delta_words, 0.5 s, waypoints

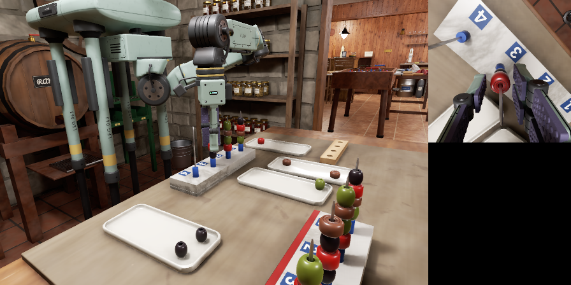R -10 185 618, 0 100 0, -16 0 99, 32. Base. Camera 291, -1 29 96, 100 3 0

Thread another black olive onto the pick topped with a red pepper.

R up 80 tipaway 0 B499500500
